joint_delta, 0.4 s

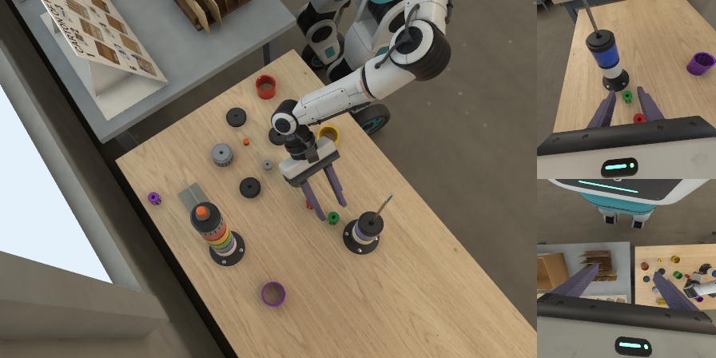R joints 128 4 -82 90 -52 98 -88, 301 53 482, 0 0 -100, 0 100 0, 128. L joints 78 58 -119 79 -127 80 138, 415 605 70, -11 70 -70, 99 15 0, 50. Torso joints 387. Base. Camera 632 824 1132, -10 -31 -94, -91 41 -4

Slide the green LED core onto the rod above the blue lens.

L491493502483505494501500 B500500500
